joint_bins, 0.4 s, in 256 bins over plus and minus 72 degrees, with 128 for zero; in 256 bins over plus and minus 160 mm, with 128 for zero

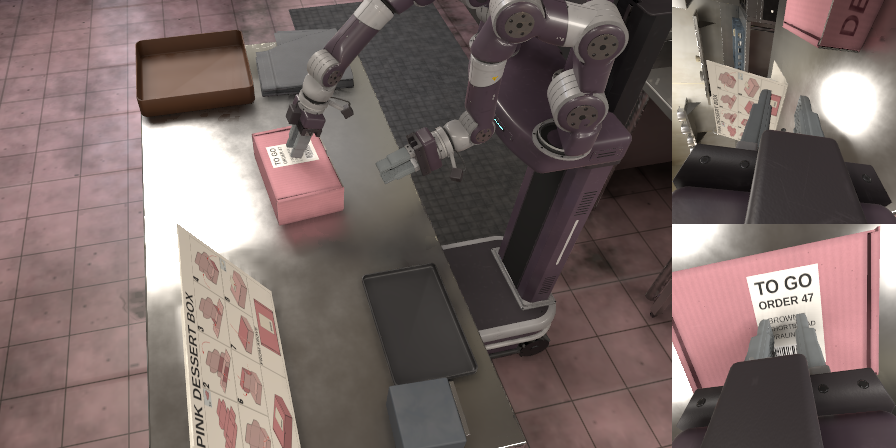R joints -18 51 10 68 -9 32 19, 626 -21 100, 35 3 -94, 10 -100 0, 27. L joints -17 4 61 117 22 -73 -89, 456 154 151, 94 9 -34, -34 -3 -94, 29. Torso joints 763. Base. Camera 790 1062 1086, -16 -63 -76, -97 23 1

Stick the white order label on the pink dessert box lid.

127 122 131 135 127 124 130 74 128 128 128 128 128 128 128 78 128 128 128 128
